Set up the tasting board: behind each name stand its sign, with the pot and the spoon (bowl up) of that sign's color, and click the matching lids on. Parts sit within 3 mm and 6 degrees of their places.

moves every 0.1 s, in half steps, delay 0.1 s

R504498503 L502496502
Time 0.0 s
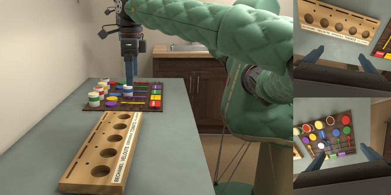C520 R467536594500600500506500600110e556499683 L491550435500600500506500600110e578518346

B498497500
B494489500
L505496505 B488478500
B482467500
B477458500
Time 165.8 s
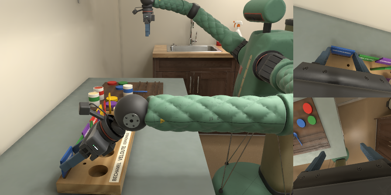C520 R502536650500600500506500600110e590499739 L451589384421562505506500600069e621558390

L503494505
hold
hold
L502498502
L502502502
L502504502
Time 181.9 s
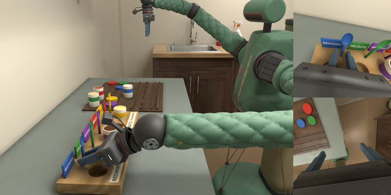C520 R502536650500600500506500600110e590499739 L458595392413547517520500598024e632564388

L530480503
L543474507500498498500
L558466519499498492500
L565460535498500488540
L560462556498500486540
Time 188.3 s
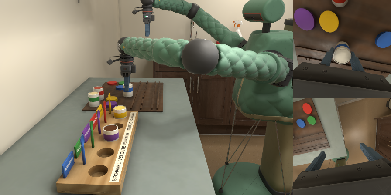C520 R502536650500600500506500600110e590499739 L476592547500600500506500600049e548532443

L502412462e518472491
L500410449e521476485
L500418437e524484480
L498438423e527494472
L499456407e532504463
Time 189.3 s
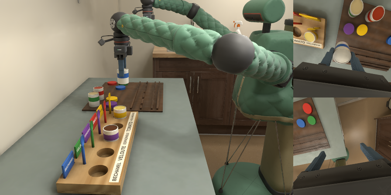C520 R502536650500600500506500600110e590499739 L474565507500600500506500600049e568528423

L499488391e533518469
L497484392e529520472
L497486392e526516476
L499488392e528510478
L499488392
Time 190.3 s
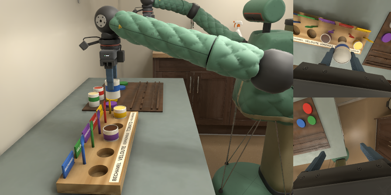C520 R502536650500600500506500600110e590499739 L472560446500600500506500600049e589536406

L499490396e505506497
L498502398e500508498
L498518400e500510498
L497536406
L498550411
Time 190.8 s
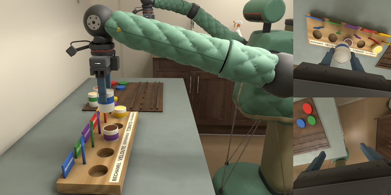C520 R502536650500600500506500600110e590499739 L471562414500600500506500600049e594540402

L498558413
L500562415
L499560421e489516502
L499556429e483510505
L500542447
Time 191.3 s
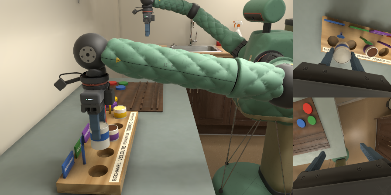C520 R502536650500600500506500600110e590499739 L470578392500600500506500600049e595545401

L501532466
L501518482
L501506494
L502498500
L504496503
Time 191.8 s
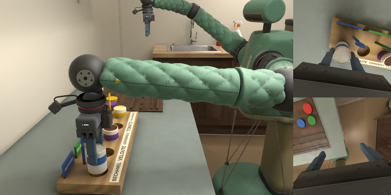C520 R502536650500600500506500600110e590499739 L470587383500600500506500600049e595547400

hold
hold
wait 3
L503492507
hold
hold
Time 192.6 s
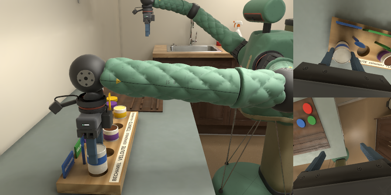C520 R502536650500600500506500600110e590499739 L470587384500600500506500600049e596547400

hold
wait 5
L502498502
L502502502
L502506502
L504510503
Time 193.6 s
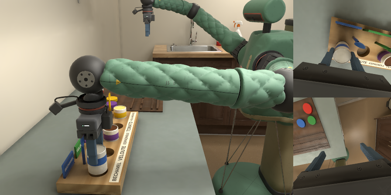C520 R502536650500600500506500600110e590499739 L470588384500600500506500600049e595548400

L504514503
L502516500
L502514500
L502510502
L504506503
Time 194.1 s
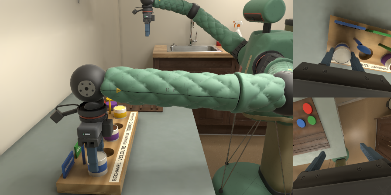C520 R502536650500600500506500600110e590499739 L470593384500600500506500600049e596549400

L504502503500500500515
hold
hold
hold
hold
L502490500
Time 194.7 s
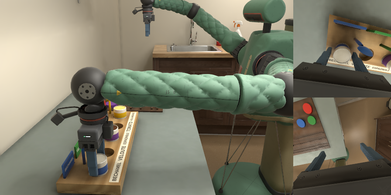C520 R502536650500600500506500600110e590499739 L470595384500600500506500600064e596550400

L502480502
L502460502
L503442505e478476513
L503428509
L499418516
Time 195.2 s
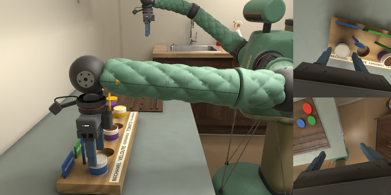C520 R502536650500600500506500600110e590499739 L470586384500600500506500600064e595547400

L494430536
L489446557
L483464580
L480480598e464484521
L479490604e462484522
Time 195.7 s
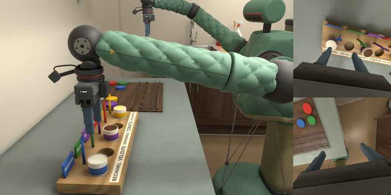C520 R502536650500600500506500600110e590499739 L466572401500600500506500600064e591541404

L479490606e460488524
L479492604e457492526
L479492606e455490529
L478492608e450490532
L476492608e448488536
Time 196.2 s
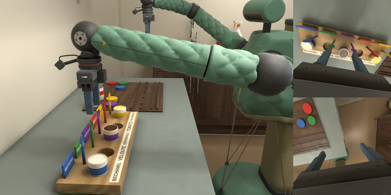C520 R502536650500600500506500600110e590499739 L460570427500600500506500600064e585539408

L479492606e445488538
L479492606e447488540
L479492606e444488544
L478490608e442488547
L479490606e441488549
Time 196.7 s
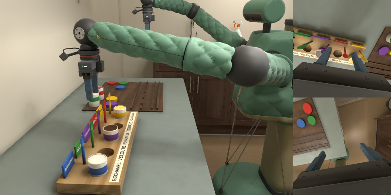C520 R502536650500600500506500600110e590499739 L452569458500600500506500600064e572534418

L476492608e441488553
L477498606e442490556
L479504604
L479514602
L480524598
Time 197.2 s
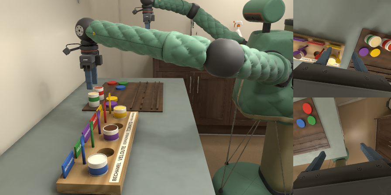C520 R502536650500600500506500600110e590499739 L446570484500600500506500600064e561531428

L480534598e444506560
L481536594e446508560
L481538592e445512562
L485540583e450516559
L488532563
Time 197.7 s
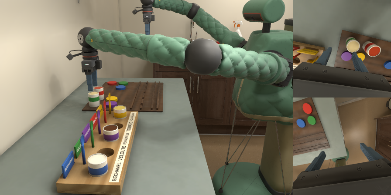C520 R502536650500600500506500600110e590499739 L440582512500600500506500600064e547533443

L493524543
L498514522
L500506510
hold
hold
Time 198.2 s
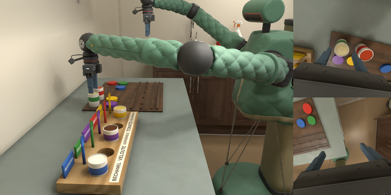C520 R502536650500600500506500600110e590499739 L438586518500600500506500600064e544534447

L502498498
hold
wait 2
L502496498
L503496496
hold
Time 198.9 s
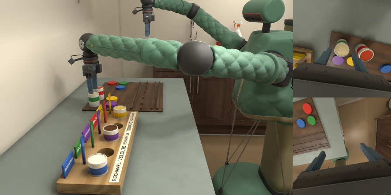C520 R502536650500600500506500600110e590499739 L438586518500600500506500600064e544535446

hold
hold
L502510500
L502522500
L502528500
L502528500
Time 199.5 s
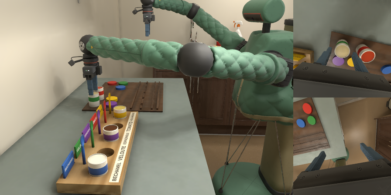C520 R502536650500600500506500600110e590499739 L438589518500600500506500600064e544536446

L502522500
L502514500e490508513
L504506501
hold
hold
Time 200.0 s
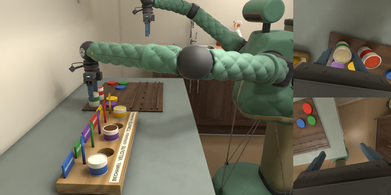C520 R502536650500600500506500600110e590499739 L439595518500600500506500600064e544538446

L500496500500500500482
hold
hold
hold
L504496499
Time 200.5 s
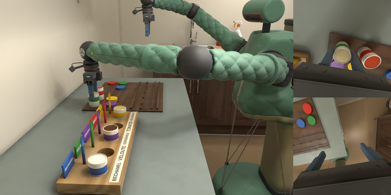C520 R502536650500600500506500600110e590499739 L438595518500600500506500600049e544538446

L504492499
L505484497
L508468489
L516452478
L524434463
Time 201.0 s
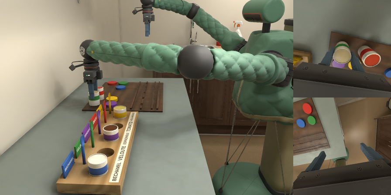C520 R502536650500600500506500600110e590499739 L439592517500600500506500600049e545537445

L530424450e522478479
L536416443e528474474
L537416437e528478474
L535424433e529486472
L534438428e529490472
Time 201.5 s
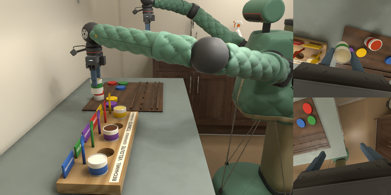C520 R502536650500600500506500600110e590499739 L448570501499600500506500600049e557529433

L531454418e531496469
L529468409e532504467
L526480401e534512465
L525486399e534512467
L525490395
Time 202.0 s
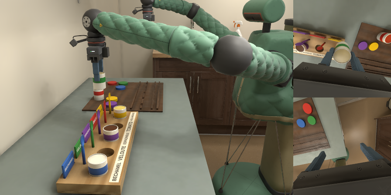C520 R502536650500600500506500600110e590499739 L455562480500600500506500600049e567529423

L527490395
L526490401
L524488399e530508477
L524490399
L526488399
